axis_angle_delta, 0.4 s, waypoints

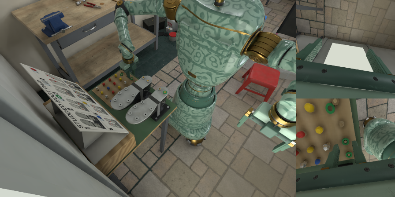R 388 -290 49, -1 0 -100, -100 -5 1, 32. L 407 412 307, 0 0 -100, 0 100 0, 110. Base. Camera 804 332 830, -38 -43 -82, -73 69 -2

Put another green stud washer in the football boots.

right position: 0.0 0.0 -2.8
left position: 0.0 0.0 0.0
base: 0.0 0.0 0.0
